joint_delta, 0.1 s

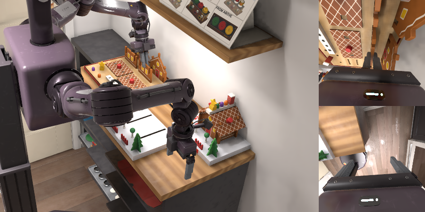R joints -1 120 -4 122 -68 22 126, 363 -399 192, 0 0 -100, 0 -100 0, 110. L joints 98 39 -127 49 -62 44 21, 611 362 84, 2 -34 -94, 100 7 0, 7. Torso joints 771. Base. Camera -205 -1249 1169, 40 70 -59, 89 -45 6

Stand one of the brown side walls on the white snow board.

R501500499501500500500500 L521516514540484479511494 B500500500
